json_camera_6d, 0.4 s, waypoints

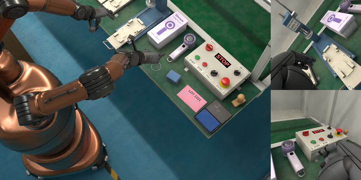R 92 -172 1538, 23 -30 92, 96 23 -16, 45, tips 13 0 105, 12 78 106, 5 37 62, -9 34 56. L -147 -314 1592, 6 39 92, -77 61 -21, 81, tips 13 10 103, 18 -89 104, 3 -89 105, -11 -90 102. Camera 1513, -6 -39 -92
{"right": {"position": [0.092, -0.172, 1.538], "rotation": [0.167, -0.923, -0.347, 0.958, 0.235, -0.164], "gripper": 0.045, "thumb": [0.013, 0.000, 0.105], "index": [0.012, 0.078, 0.106], "middle": [0.005, 0.037, 0.062], "ring": [-0.009, 0.034, 0.056]}, "left": {"position": [-0.147, -0.314, 1.592], "rotation": [0.638, 0.692, -0.337, -0.767, 0.607, -0.207], "gripper": 0.081, "thumb": [0.013, 0.010, 0.103], "index": [0.018, -0.089, 0.104], "middle": [0.003, -0.089, 0.105], "ring": [-0.011, -0.090, 0.102]}}

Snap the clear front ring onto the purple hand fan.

{"right": {"position": [0.094, -0.156, 1.574], "rotation": [0.167, -0.923, -0.347, 0.958, 0.235, -0.164], "gripper": 0.045, "thumb": [0.012, 0.000, 0.105], "index": [0.012, 0.079, 0.106], "middle": [0.005, 0.037, 0.062], "ring": [-0.009, 0.034, 0.056]}, "left": {"position": [-0.144, -0.300, 1.628], "rotation": [0.639, 0.692, -0.337, -0.767, 0.608, -0.207], "gripper": 0.081, "thumb": [0.013, 0.010, 0.103], "index": [0.018, -0.089, 0.104], "middle": [0.003, -0.089, 0.105], "ring": [-0.011, -0.090, 0.102]}}
